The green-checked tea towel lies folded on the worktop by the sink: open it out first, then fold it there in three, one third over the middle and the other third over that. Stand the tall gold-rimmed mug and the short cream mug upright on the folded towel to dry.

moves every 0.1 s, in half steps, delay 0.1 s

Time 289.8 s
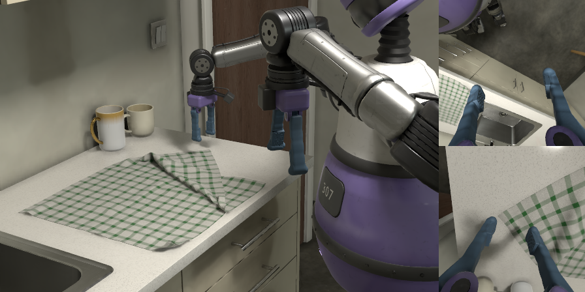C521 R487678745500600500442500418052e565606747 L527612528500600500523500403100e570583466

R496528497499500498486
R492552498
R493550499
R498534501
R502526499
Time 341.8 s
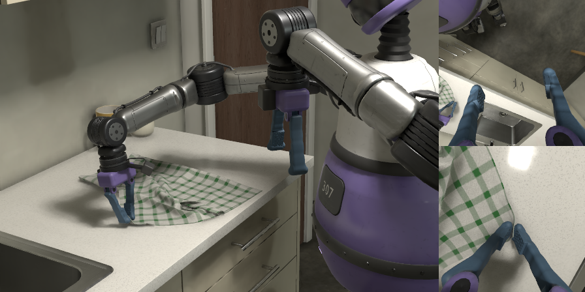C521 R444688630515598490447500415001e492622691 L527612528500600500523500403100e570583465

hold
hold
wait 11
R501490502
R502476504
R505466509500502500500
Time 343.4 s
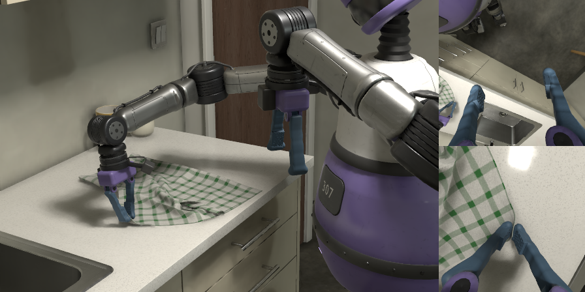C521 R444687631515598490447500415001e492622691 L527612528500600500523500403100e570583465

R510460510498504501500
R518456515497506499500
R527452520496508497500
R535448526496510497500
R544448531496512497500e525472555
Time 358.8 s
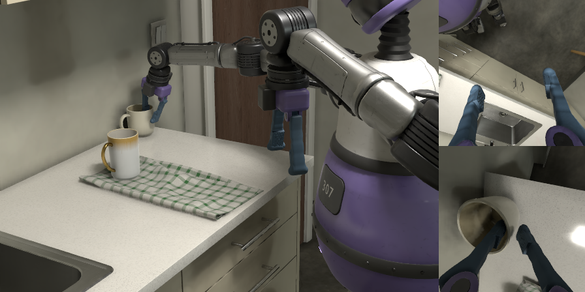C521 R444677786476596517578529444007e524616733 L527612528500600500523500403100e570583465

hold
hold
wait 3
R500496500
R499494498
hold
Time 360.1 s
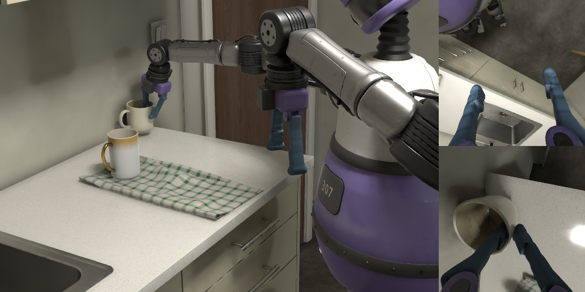C521 R444672785477596517578529444005e525615734 L527612528500600500523500403100e570583465

R536456441501502502500
R546476425
R550492413500504500500
R555498408
R556500406497504499500e564490517
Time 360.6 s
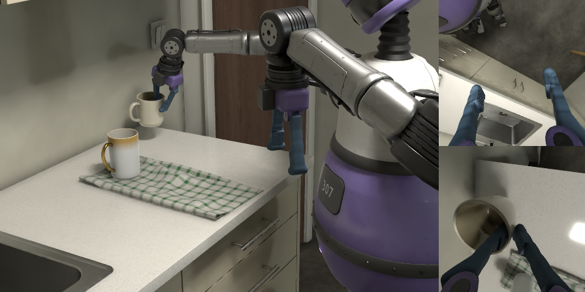C521 R455664767476595519576530443005e546610743 L527612528500600500523500403100e570583465

R556500406e553496514
R554500407498504501500e548498508
R554500407
R556502406499502498500
R555500404499504498500
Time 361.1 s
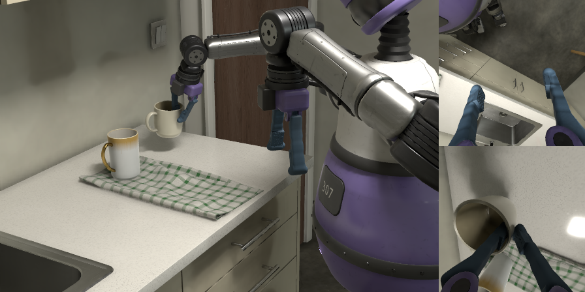C521 R471664741476595519574530440005e561608746 L527612528500600500523500403100e570583465

R550500404
R542500402500504500500
R531502399500504500500
R520502395499504498500
R514500392497506499500
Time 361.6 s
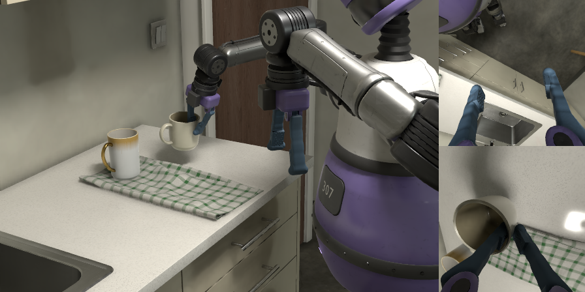C521 R482664714477595520572530437005e563607746 L527612528500600500523500403100e570583465

R508500390498506501500
R507500391500504500500
R508500393500504500500
R508500393500506500500e400516463
R505514406500506500500e407512460
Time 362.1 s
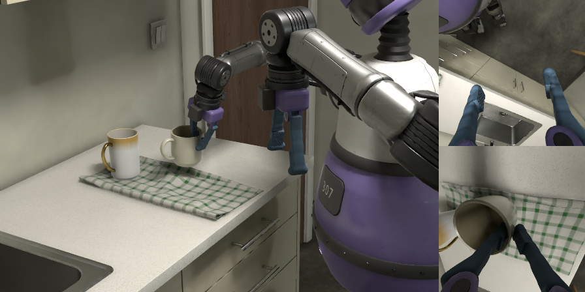C521 R484664685479595521568530433005e542611742 L527612528500600500523500403100e570583465

R504534425e431518465
R505542454e460522476
R503534480e483512489
R500528496
R500524500
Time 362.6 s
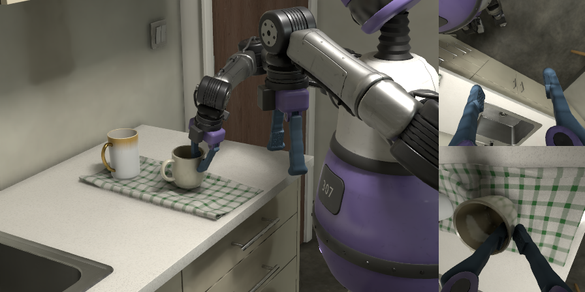C521 R485673671480596521567530432005e525616734 L527612528500600500523500403100e570583465

R500516500
R501506502
hold
R500498500
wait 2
R500498500501500502500
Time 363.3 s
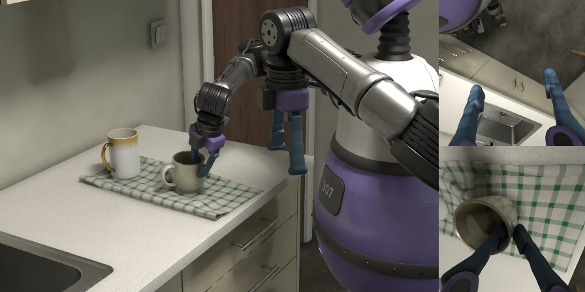C521 R485676671480596521567529432005e525617734 L527612528500600500523500403100e570583465

R500500500
hold
hold
R502498499500500500534
R500500500
hold
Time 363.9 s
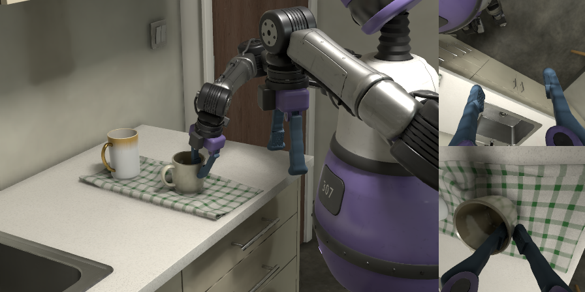C521 R485676671479595521567530432005e525617734 L527612528500600500523500403100e570583465

hold
hold
R503480496
R506446494
R509424509496502497500
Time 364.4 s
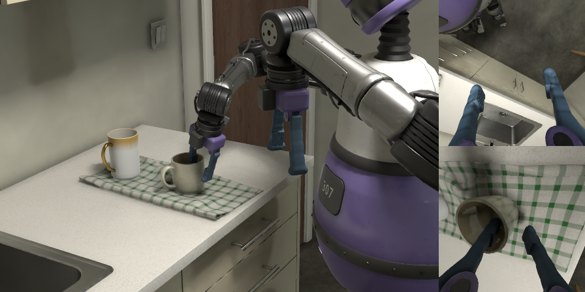C521 R485675671479595521567530432040e525617734 L527612528500600500523500403100e570583465

R512420534493502495500
R515434565490500490500
R514456588489500488500
R518472600489502488500
R523478601489502488500
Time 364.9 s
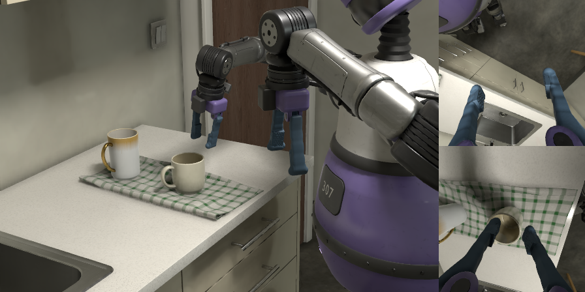C521 R488657683485598514568521430040e541610742 L527612528500600500523500403100e570583465

R530482600489504488500
R537488601490508490500e602498515
R541492596491510491500
R541494592492510493500
R536494578493508492500
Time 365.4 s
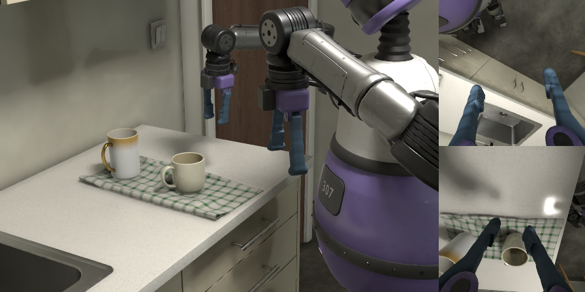C521 R497652710495600504565506425040e569608747 L527612528500600500523500403100e570583465

R526496561496506493500
R516498537
R506500515
hold
R500500500500500500500
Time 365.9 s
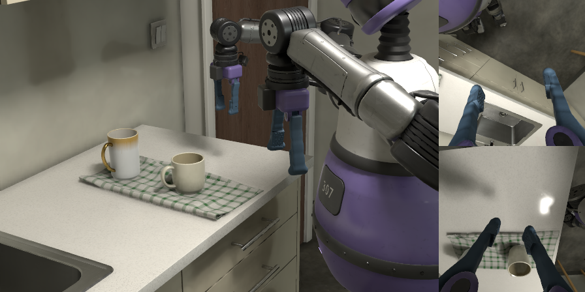C521 R504652724500600500562500422040e580607746 L527612528500600500523500403100e570583465

hold
hold
hold
hold
hold
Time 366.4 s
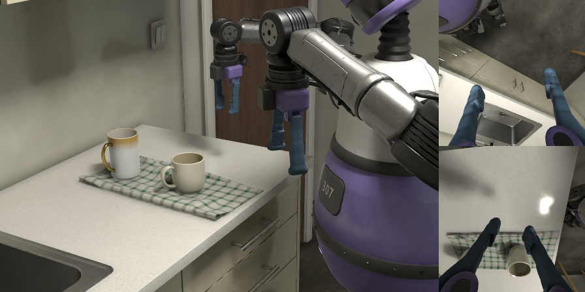C521 R504652724500600500562500422040e581607746 L527612528500600500523500403100e570583465

hold
hold
hold
hold
hold
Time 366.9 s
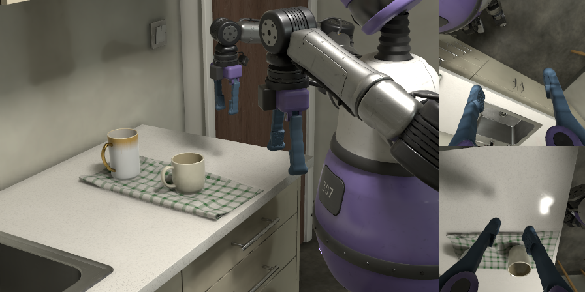C521 R504652724500600500562500422040e581607746 L527612528500600500523500403100e570583465

done
